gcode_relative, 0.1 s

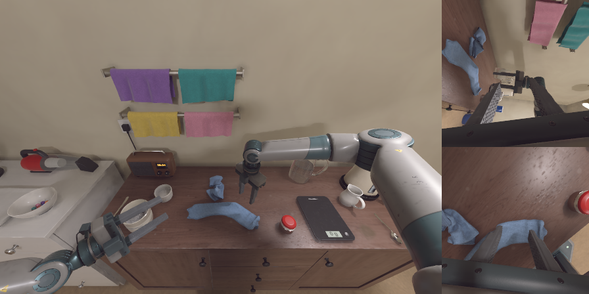R 574 -119 218, -1 0 -100, -80 -59 1, 58. L 428 203 345, 66 -75 -5, 22 13 97, 64. Base. Head 0 35. Camera 143 2 801, 82 0 -58, 0 -100 0

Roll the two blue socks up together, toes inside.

T1 G91 G1 X11.6 Y10.9 Z5.7 A0.0 B0.1 C-2.3 S57.8
